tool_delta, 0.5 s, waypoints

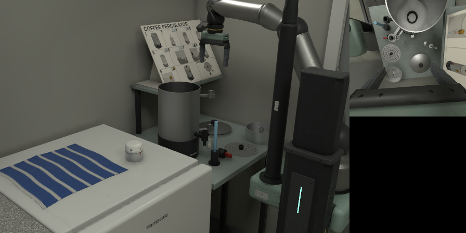R 165 313 1550, 0 100 0, -74 0 68, 110. Base. Camera 686, 0 34 94, 100 -1 0

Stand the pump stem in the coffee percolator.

R492535551494481440420 B500500500
